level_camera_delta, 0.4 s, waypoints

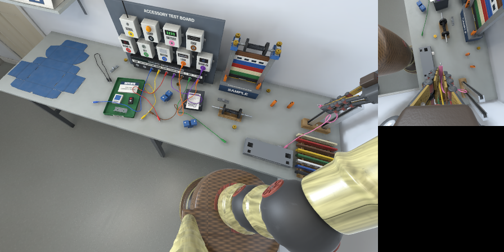R 543 533 335, -22 97 11, 44 0 90, 10. Base. Camera 910, 0 90 43, 100 0 0

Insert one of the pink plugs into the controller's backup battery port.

R501418507503548505490 B500500500
